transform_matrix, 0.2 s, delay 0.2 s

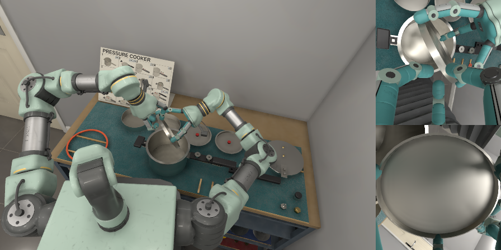R 443 -95 237, -43 81 -40, -19 36 91, 142, tips 0 -88 143, 75 43 144, -75 42 144. L 418 -50 323, 19 -36 -91, 43 -81 41, 19, tips 0 20 144, 14 -8 142, -15 -8 142. Base. Camera -146 -132 976, 65 -4 -76, 2 -100 7
right matrix: -0.884 -0.189 -0.427 0.443 -0.467 0.357 0.809 -0.095 0.000 0.915 -0.404 0.237; gripper: 0.142; thumb: 0.000 -0.088 0.143; index: 0.075 0.043 0.144; middle: -0.075 0.042 0.144
left matrix: 0.883 0.428 0.192 0.418 0.469 -0.807 -0.358 -0.050 0.002 0.406 -0.914 0.323; gripper: 0.019; thumb: 0.000 0.020 0.144; index: 0.014 -0.008 0.142; middle: -0.015 -0.008 0.142
base: 0.000 0.000 0.000

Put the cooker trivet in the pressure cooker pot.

right matrix: -0.884 -0.189 -0.427 0.443 -0.467 0.356 0.809 -0.095 0.000 0.915 -0.403 0.238; thumb: 0.002 -0.068 0.150; index: 0.057 0.026 0.151; middle: -0.062 0.034 0.149
left matrix: 0.883 0.428 0.193 0.423 0.469 -0.807 -0.358 -0.061 0.003 0.407 -0.913 0.298; gripper: 0.038; thumb: 0.000 0.027 0.147; index: 0.023 -0.013 0.147; middle: -0.024 -0.013 0.147
